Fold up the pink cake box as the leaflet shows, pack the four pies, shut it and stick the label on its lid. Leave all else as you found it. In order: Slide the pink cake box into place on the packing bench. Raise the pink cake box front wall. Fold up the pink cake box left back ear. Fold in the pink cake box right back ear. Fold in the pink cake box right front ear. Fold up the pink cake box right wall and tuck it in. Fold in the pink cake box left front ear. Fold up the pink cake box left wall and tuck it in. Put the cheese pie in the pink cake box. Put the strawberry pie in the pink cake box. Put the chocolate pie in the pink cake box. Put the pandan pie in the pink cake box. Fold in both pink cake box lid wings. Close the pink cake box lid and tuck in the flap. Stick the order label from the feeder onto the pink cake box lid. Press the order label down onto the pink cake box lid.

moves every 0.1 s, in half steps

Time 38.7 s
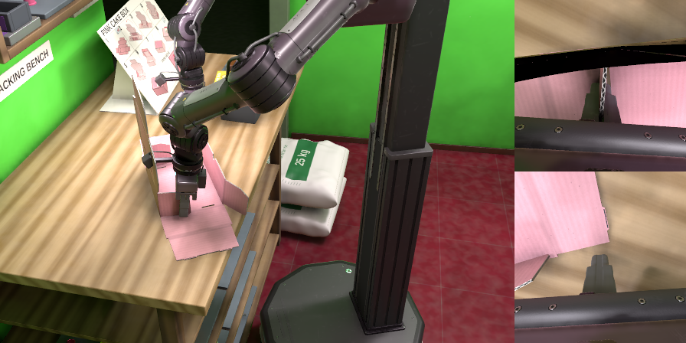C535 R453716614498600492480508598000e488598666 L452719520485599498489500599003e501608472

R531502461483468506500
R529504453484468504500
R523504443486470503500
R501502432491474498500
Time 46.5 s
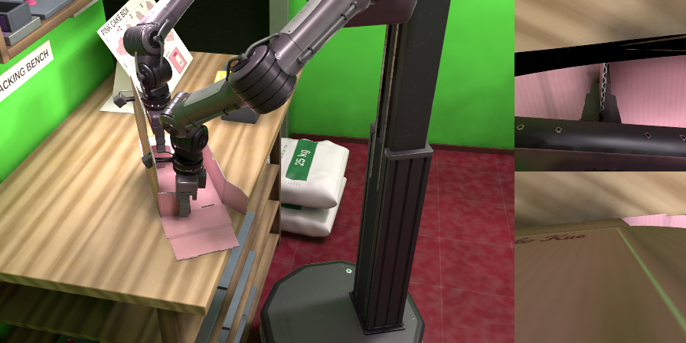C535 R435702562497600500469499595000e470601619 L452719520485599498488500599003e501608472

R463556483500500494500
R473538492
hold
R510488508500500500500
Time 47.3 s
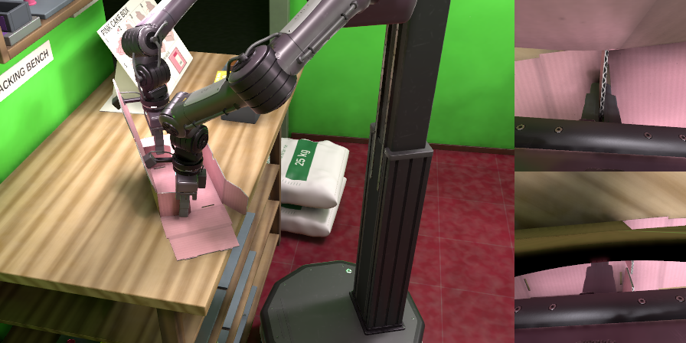C535 R436700564496600499469500595000e470602624 L452719520485599498488500599003e501608472

R506472579494500501500
R492494591496500499500
R485508595495500497500
R482516593
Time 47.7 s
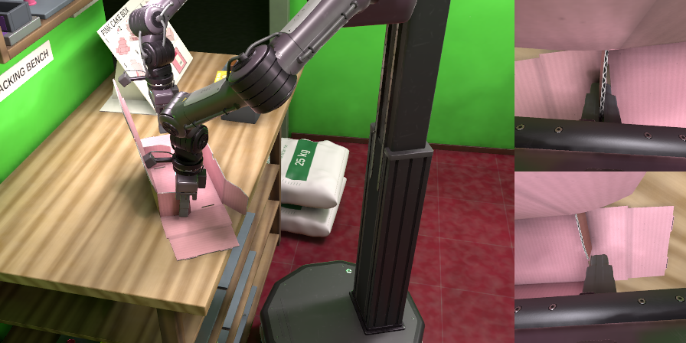C535 R435697582496600495469504595000e474599644 L452719520485599498488500599003e501608472

R481530589499500496500
R479544582501500496500e509498518
R479550580503500497500
R478550578503500497500
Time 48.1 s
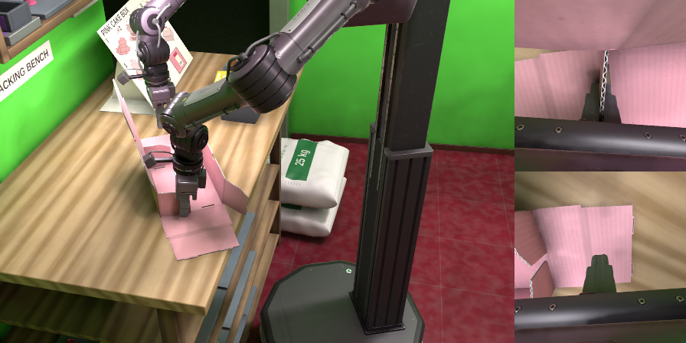C535 R430706601499600495469504595000e477599650 L452719520485599498488500599003e501608472

R481554579503500495500
R481548573
R488528544502500500500
R497508513
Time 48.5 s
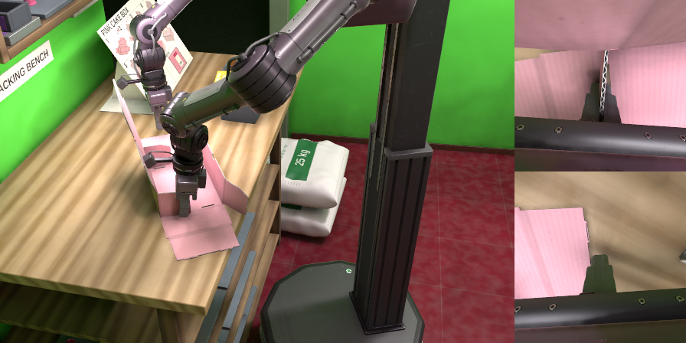C535 R426716616501600497469504595000e477602648 L452719520485599498488500599003e501608472

hold
hold
R501508496
R501518496502500500500
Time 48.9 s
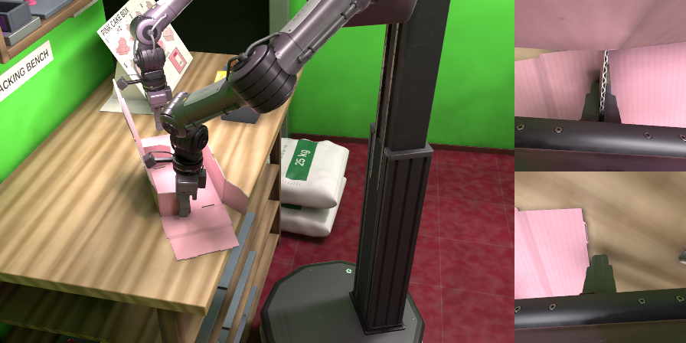C535 R426716616501600497469503595000e477603647 L452719520485599498488500599003e501608472

R502520493
R502518493502500501500
R504510491
R503502489
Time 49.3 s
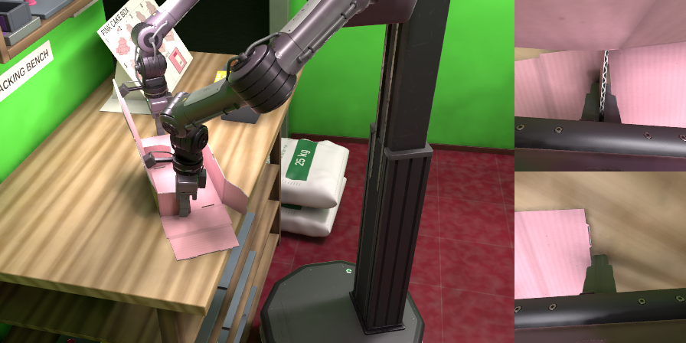C535 R427720614500600499469501595000e477605644 L452719520485599498488500599003e501608472

R503502487
R502500485
R504492484495500497500
R504482483489500497500
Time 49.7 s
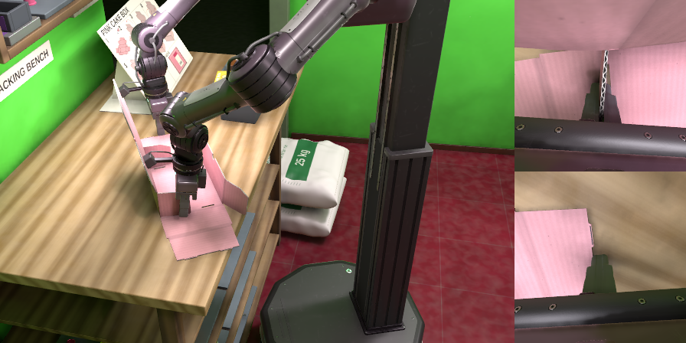C535 R427719614501600499469501595000e477605644 L452719520485599498489500599003e501608472

R505474480480500495500
R505470478473498492500
R506470474468498489500
R509470469464500488500
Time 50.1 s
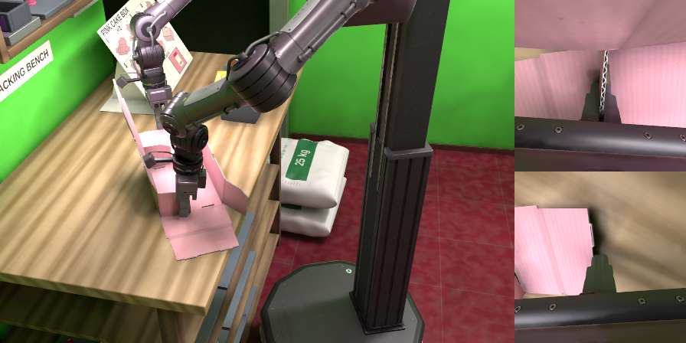C535 R427714612506598483470518594000e478602650 L452719520485599498489500599003e501608472

R510472465464500488500e499494504
R511480460467500490528e497500497
R512504458469498491500
R510528467475500492500
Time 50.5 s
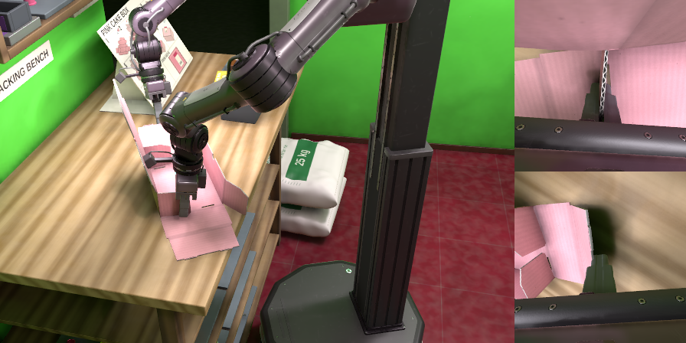C535 R429710606513591460472542586000e478603649 L452719520485599498489500599003e501608472

R505522480486500495500
hold
R504504493498500499500
hold
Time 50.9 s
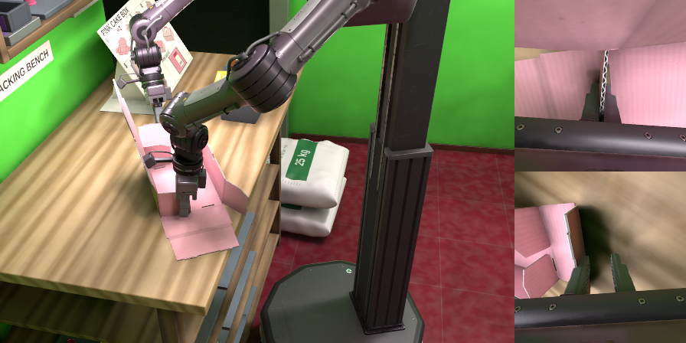C535 R429713605515587454473548583028e478605645 L452719520485599498489500599003e501608472

hold
hold
R512488472504500501540
R519470452507500502540
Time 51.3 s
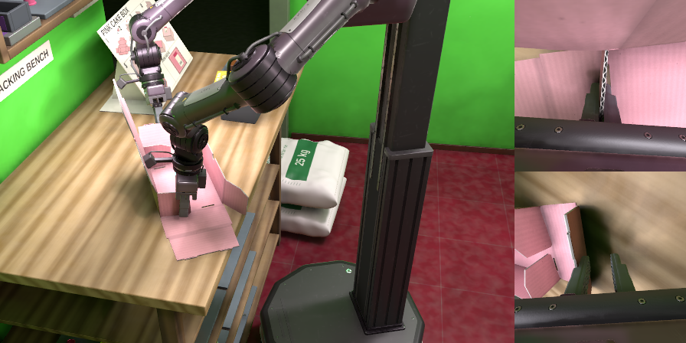C535 R430712604515588455473547584026e478604647 L452719520485599498489500599003e501608472

R522458441509498504540
R521456437511498503540
R517458446516500504538
R516460449518500506500
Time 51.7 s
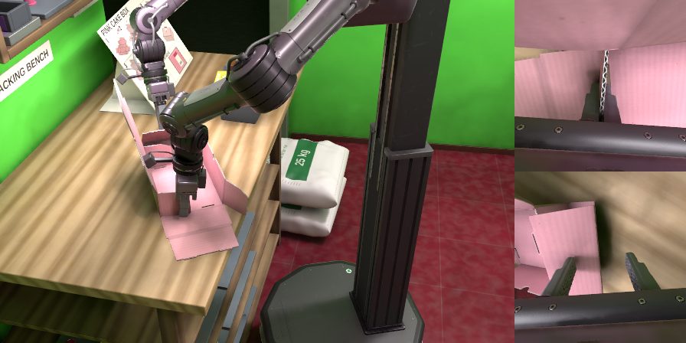C535 R434703592512592464471538588067e480602653 L452719520485599498489500599003e501608472

R517468446518500506500
R519478444516500504500e481494474
R520490439511500503500
R519502437505500505494
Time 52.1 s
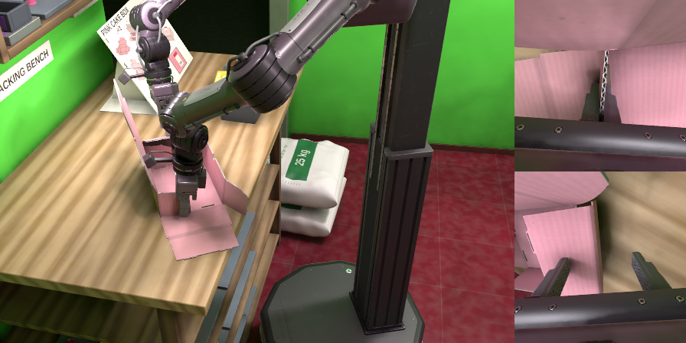C535 R438698580508596475471527592082e477601648 L452719520485599498489500599003e501608472

R518514442500500508500
R516524450499502511482
R513534464498504517500
R508540475502506526470
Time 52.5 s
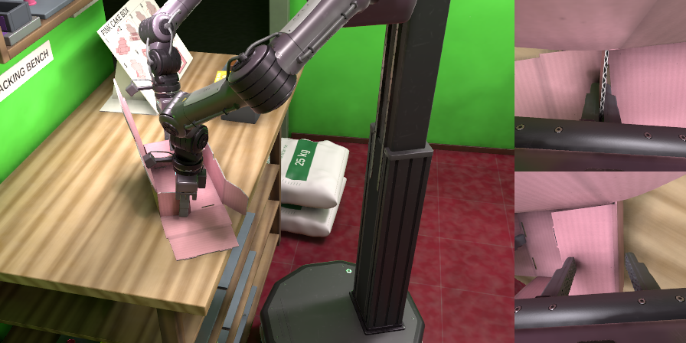C535 R442702568499597474470524592064e478606645 L452719520485599498489500599003e501608472

R504542491508506531500
R507540488508502531500
R509540485506502532500e512518497
R505536488505502530500
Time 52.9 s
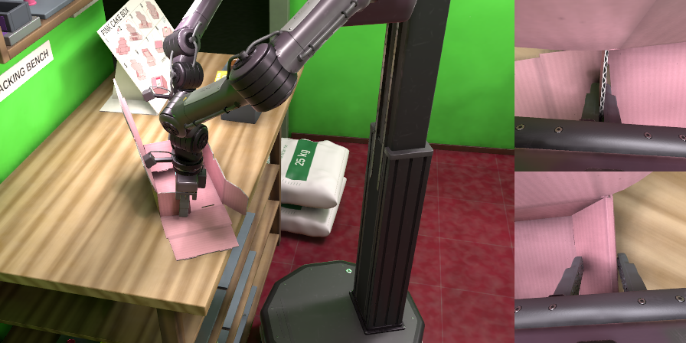C535 R441709570473595484469508595044e481609646 L452719520485599498489500599003e501608472

R502530491503500528497
R501528496502500522495
R503524495499498513500
R503520495497498503490
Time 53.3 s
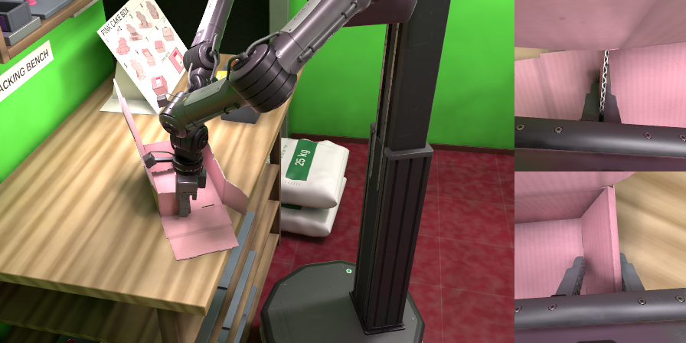C535 R440714570456589487469499595041e483611646 L452719520485599498489500599003e501608472

R503514497498500499460
R503510497 L511526503
R503508497 L504516501500502500500
R504506499 L500506500500500500500
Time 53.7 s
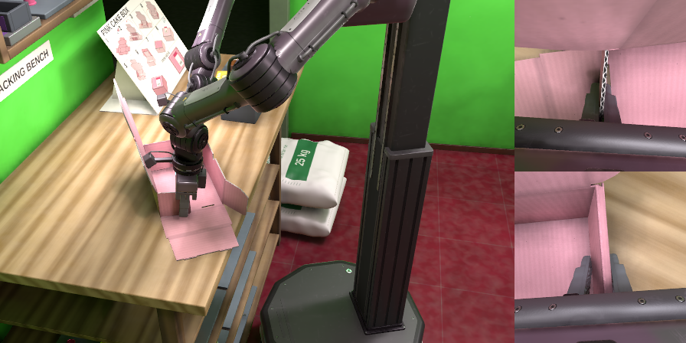C535 R440715573456589486470501595021e483611648 L452719520485599498489500599003e501608472

R504504499 L498504499
R504504499
R504502499
R505500495
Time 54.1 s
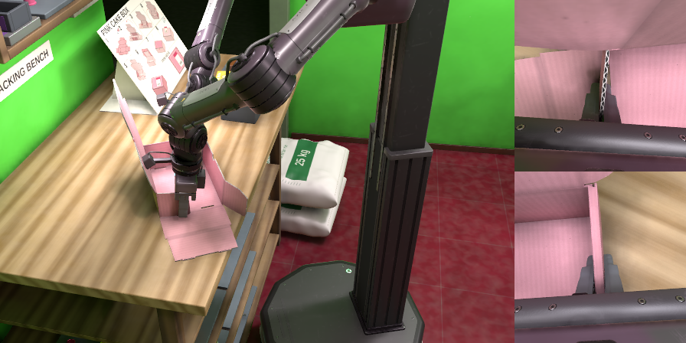C535 R439715573456589486470500595009e484610648 L452719520485599498489500599002e501608471

hold
hold
hold
hold
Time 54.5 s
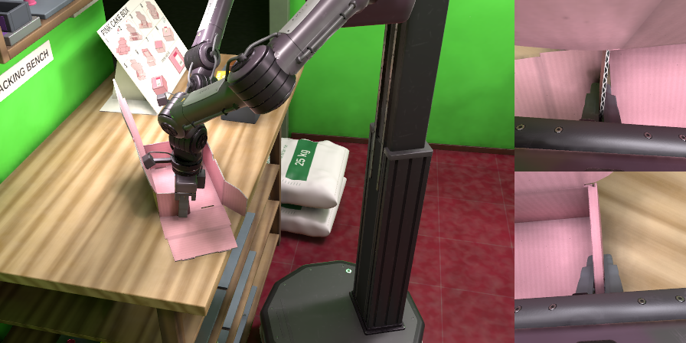C535 R439715574456589487470500595008e484610648 L452719520485599498489500599002e501608471

R501502498500496498507 L501504504500500502510
R500506500 L501504504500500502507
R500516500
R500526502
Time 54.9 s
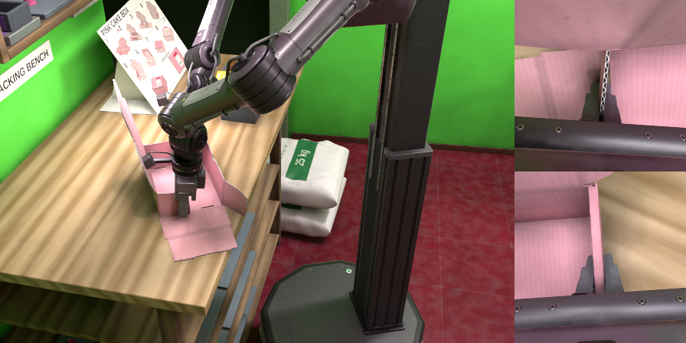C535 R439715573456589486470500595010e484611648 L452719520485599498489500599011e501608472

R500534502502498500507
R502538501
R500536502
R500534502
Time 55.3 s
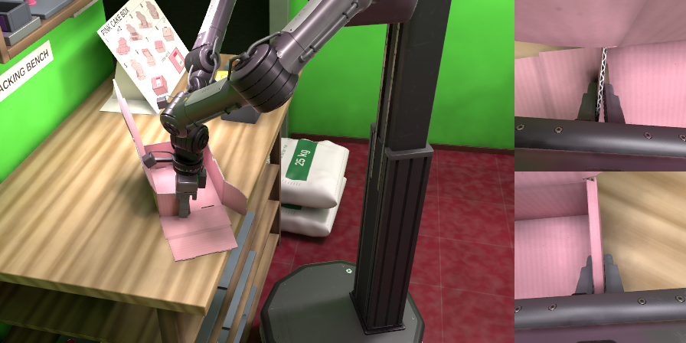C535 R439717573457589487470500595009e484612647 L452719520484599498489500599009e501608472

R500532502500498500500
hold
hold
hold
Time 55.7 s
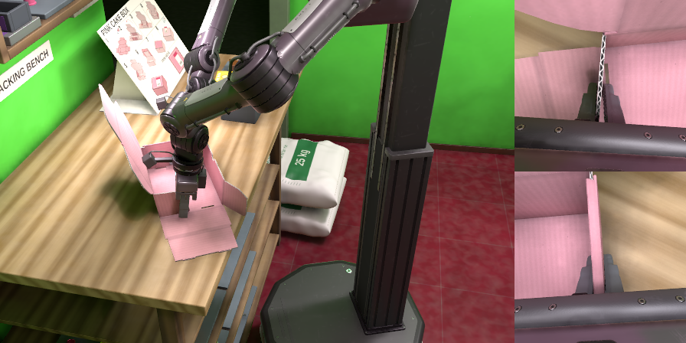C535 R440717574458590487470500595009e484612647 L452719520484599498489500599009e501608472

hold
R500532502
R500534502e498506484
R500536500
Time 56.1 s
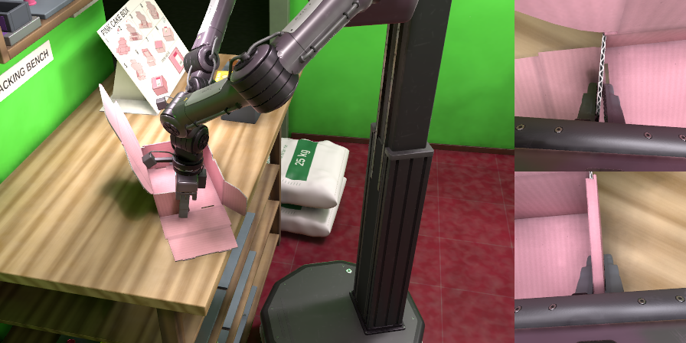C535 R440717574458590487470500595009e483611646 L452719520484599498489500599009e501608472

hold
R498534500
hold
hold
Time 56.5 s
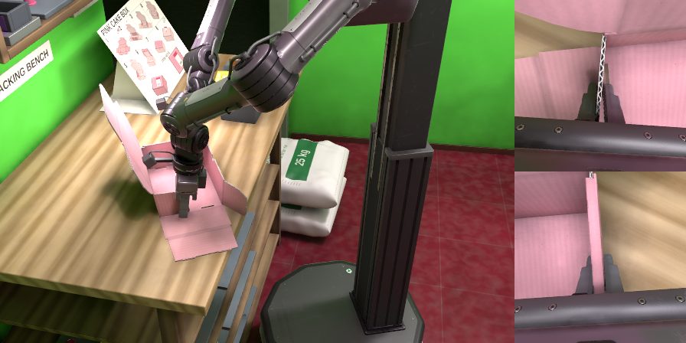C535 R440717574458590487470499595009e483611646 L452719520484599498489500599009e501608472

hold
hold
hold
hold
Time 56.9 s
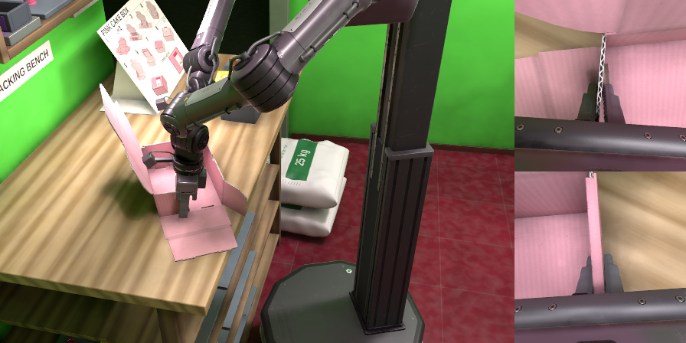C535 R440717574458590487470499595009e483611646 L452719520484599498489500599009e501608472

R498534500
R498536500
hold
hold
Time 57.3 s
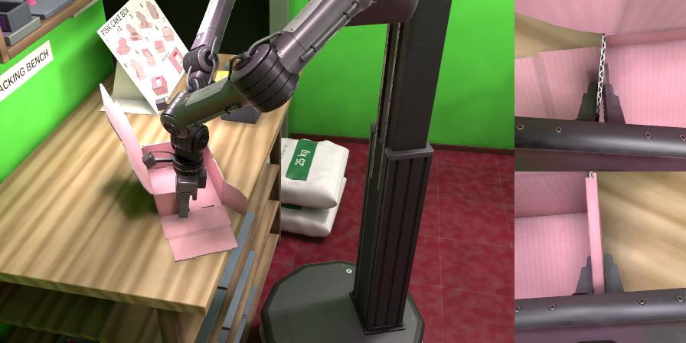C535 R440718574458590487470499595009e483611646 L452719520484599498489500599009e501608472

hold
hold
hold
hold
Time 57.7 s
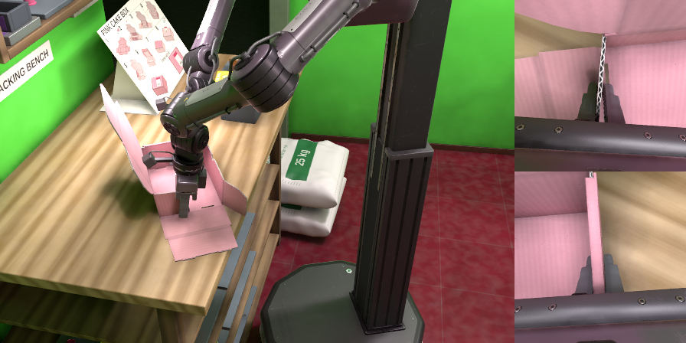C535 R440718574458590488470499595009e483611646 L452719520484599498489500599009e501608472

hold
hold
hold
R498536500
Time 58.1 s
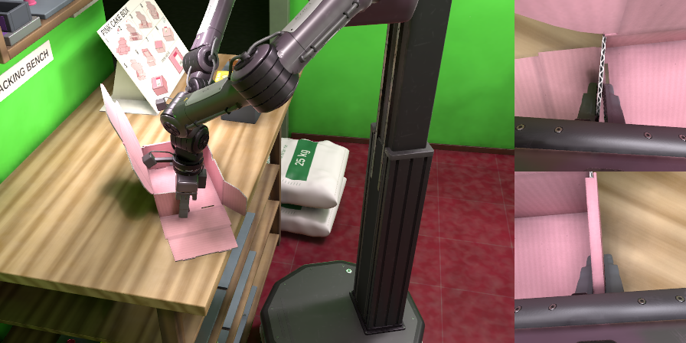C535 R440718574459590488470499595009e483611646 L452719520484599498489500599009e501608472

R498538500
hold
hold
hold
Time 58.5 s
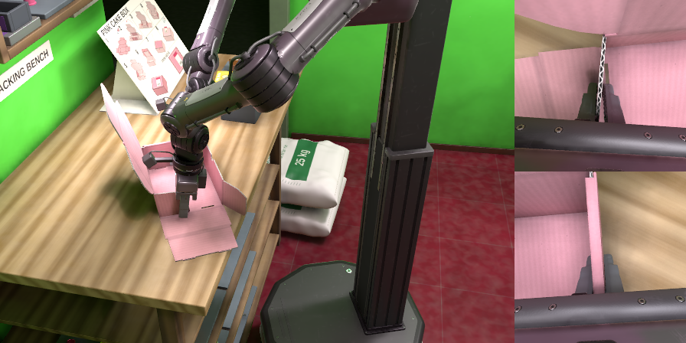C535 R440718574459590488470499595009e483611646 L452719520484599498489500599009e501608472

hold
hold
hold
hold
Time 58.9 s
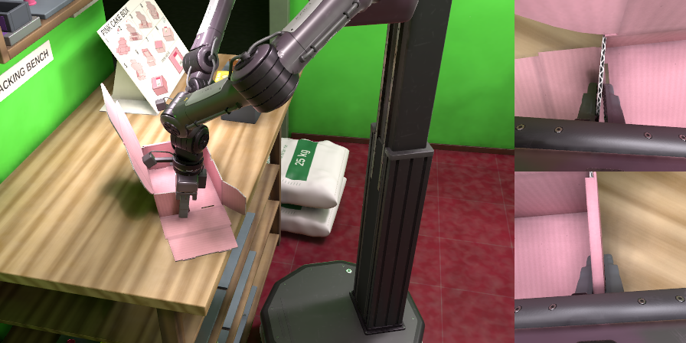C535 R440718574459590488470499595009e483612645 L452719520484599498489500599009e501608472

hold
hold
hold
hold
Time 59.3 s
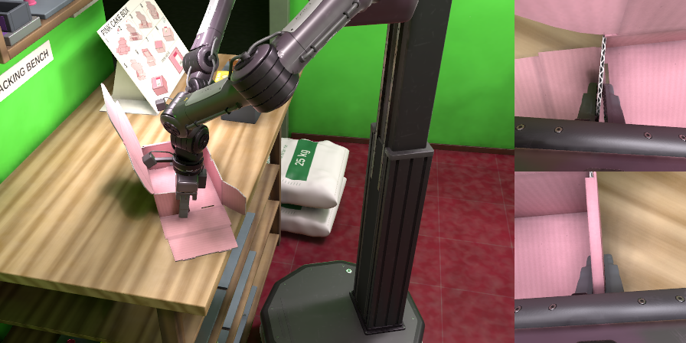C535 R440718574459590488470499595009e483612645 L452719520484599498489500599009e501608472

R498528500497500505492 L496502501498492507509
R500518500 L492502502496486516500
L491500504497484519500
R500518498 L491500504497482521500
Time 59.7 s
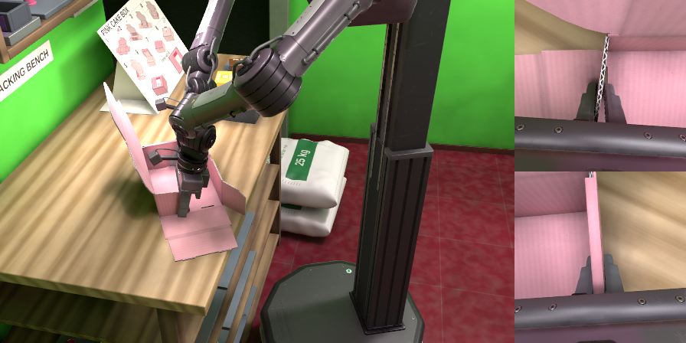C535 R440718574459591488470499595009e483612646 L451718521473596494479501598017e503609471

L495500503497482519500
L495496503496484517522
L491488506497490511500e495498503
L492478517501498506500
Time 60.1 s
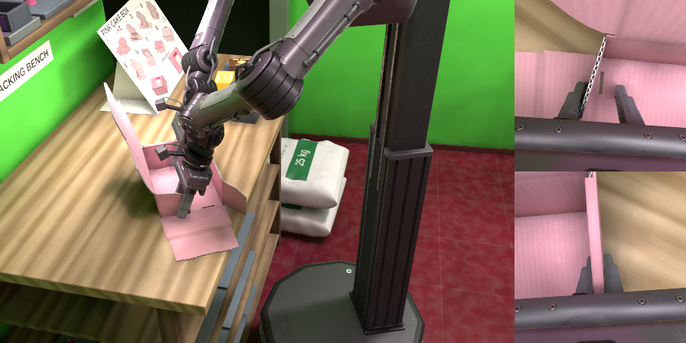C535 R440718573460591488469500595009e483612646 L449717522464593489469500595040e504610471

L483476546512500505500
L470480569524500504500
L446488565526502506500e485500522
L429492545524502506500e480496526
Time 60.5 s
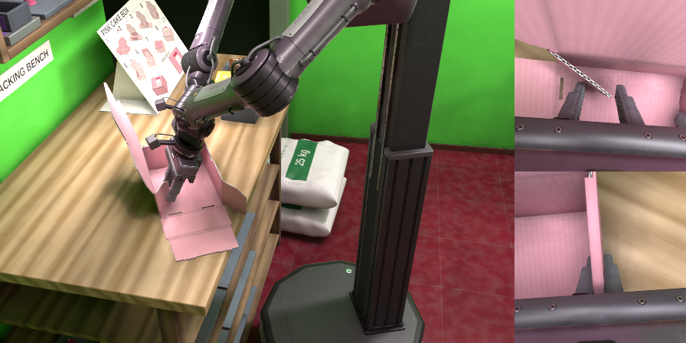C535 R440718574460591488470500595009e483612646 L440713535460592504470483594040e502610473

L450496521
L490498502504500499500
L533500477499500494500
L571504455495502489500
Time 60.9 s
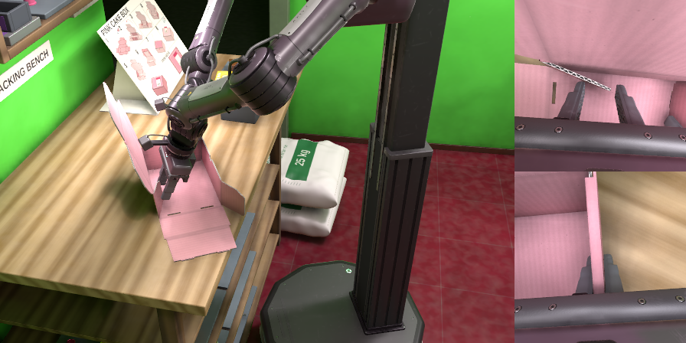C535 R440718573460591488470500595009e483612646 L441712534463593506470482594040e501609473

L582508440496502484500
L577510439498504482500e527486452
L580510459500504484500e523486461
L580508484502502485500e524494471
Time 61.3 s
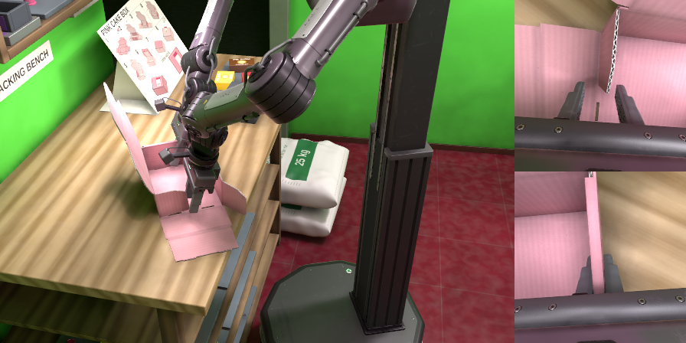C535 R440718573460591488469500595009e483612646 L459714523475597506470486594040e508607462

L553506497
L519502501
hold
hold
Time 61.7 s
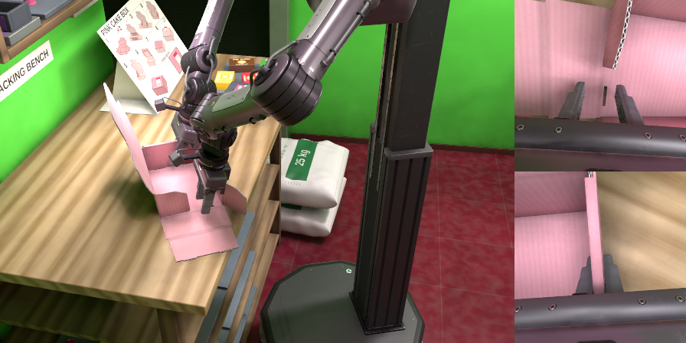C535 R440718573460591487469500595009e483612646 L464715523477597507470486594040e510607460

L522502464502508500492
L548504428504516499500
L562506418506518499500
L569504429506518499500e550466446
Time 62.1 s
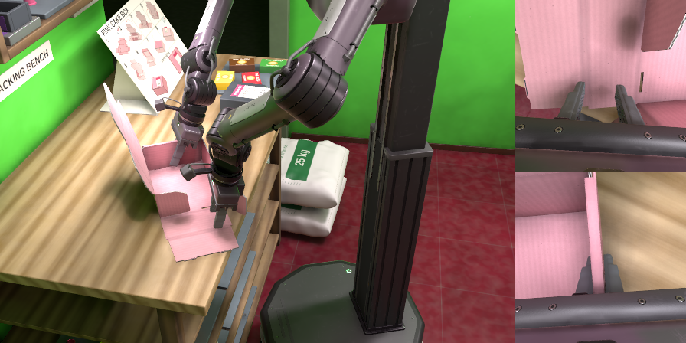C535 R440718573460591488469500595009e483612646 L474716509479597512481483597033e519602450

L579504463505516497500e544472460
L589504500505512497492e537488476
L587506536505510495500e523504492
L570506559505510495492e502518508
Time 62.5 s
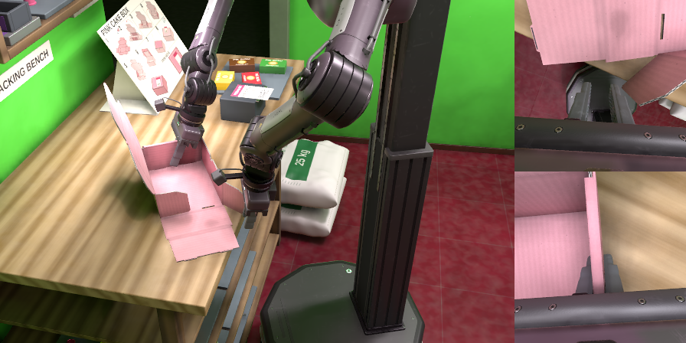C535 R440718573460591488469500595009e483612646 L493717511483597518489480597017e527599444

L539506581503510495500e478532528
L504506588500508498493e461538543
L463502557500506498500e456524540
L431496511499504496497e461502524
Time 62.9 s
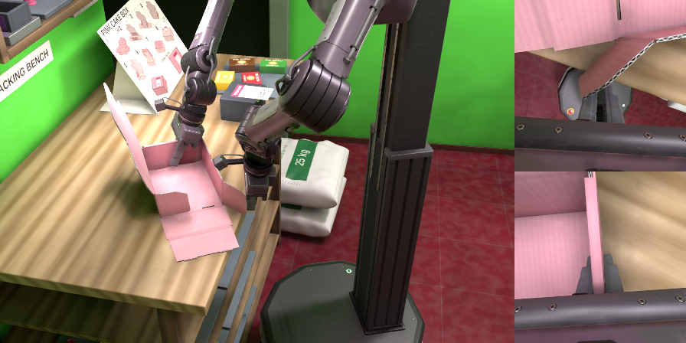C535 R440718573460591487469500595009e483612646 L490717525486597520495479598001e520605452

L422494468501504496500e471486507
L425494449500502494500
L418492469500502492500
L414492509500502492500
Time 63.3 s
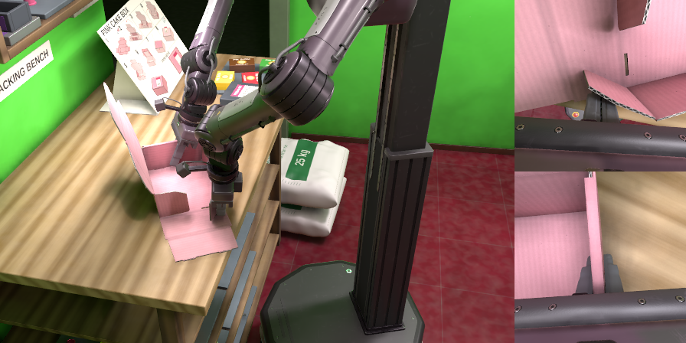C535 R440718573460591488470499595009e483612646 L472716519492598521496479598000e514603454

L426494552
L452496580e448516565
L494500590e465518556
L525502584
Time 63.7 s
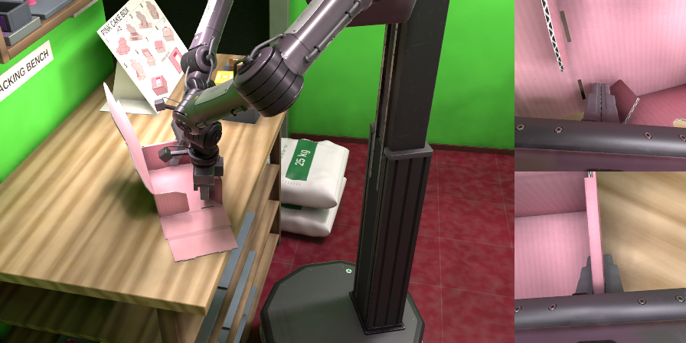C535 R440718573460591487470500595009e483612646 L465716535493598520495480598000e504606466

L528502553
L511500510500498500500
L496500458497494497500
L488498412491490496500
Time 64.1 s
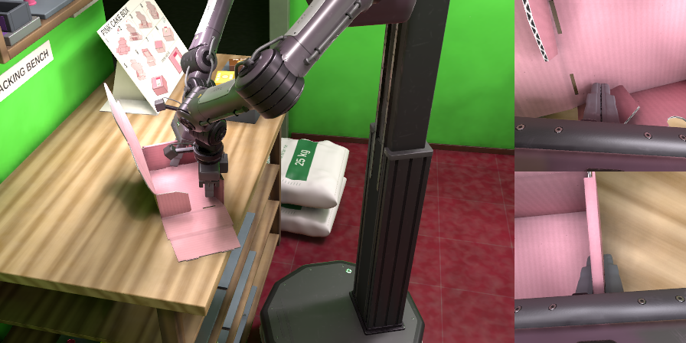C535 R440718573460591487469500595009e483612646 L466716533494598518492482598000e504608468

L489494391489486497500e514474457
L495490392491484496500e516470457
L504488394491484496500
L513488396488486495500
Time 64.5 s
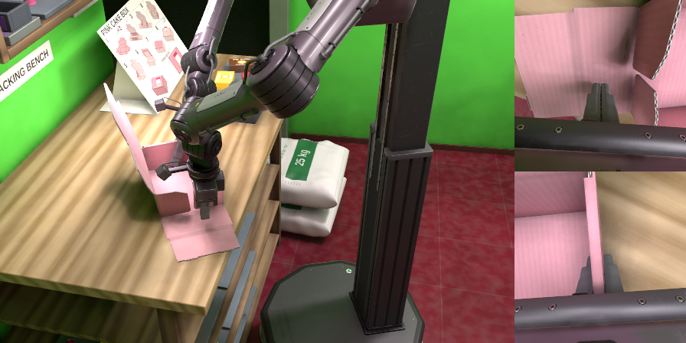C535 R440718573460591487469500595009e483611646 L466714509495599509480490597000e509602457

L515494395491486496500
L513502398493488496500
L513512398495490495500e524484473
L509514405497490497500e517484479
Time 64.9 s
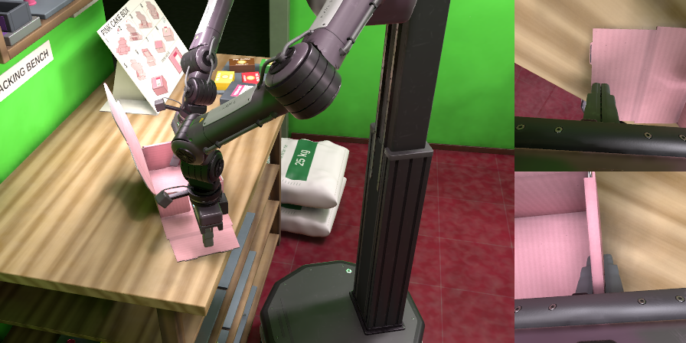C535 R440718573460591487469500595009e483612646 L469715486498600504471496596000e516598449

L506508441498494499500
L504502483
hold
hold
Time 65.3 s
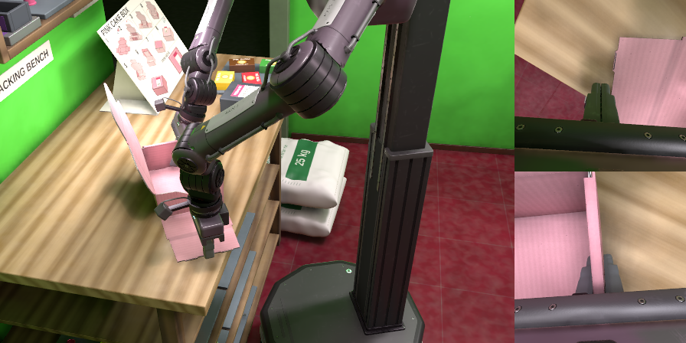C535 R440718573460591487469500595009e483612646 L470716481498600504469496595000e518596448

hold
hold
L501500504
hold
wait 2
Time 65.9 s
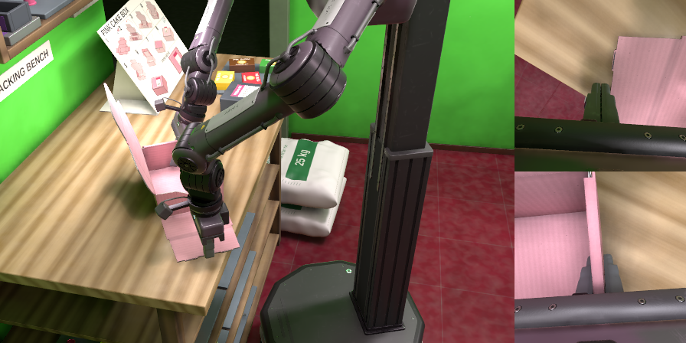C535 R440718573460591487469500595009e483612646 L470716481498600503469496595000e517596448

L501506504
L501516506498500499500
L501520506498498499500
L501516506
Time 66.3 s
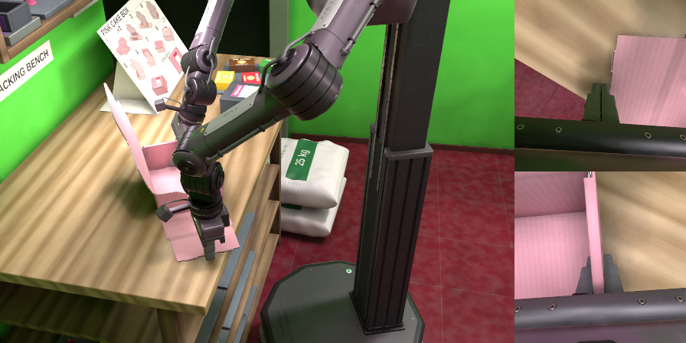C535 R440718573460591487469500595009e483612646 L470719482499600502469497595000e516598450

L499508511498500500500
L497502513
L497500511
L496498516
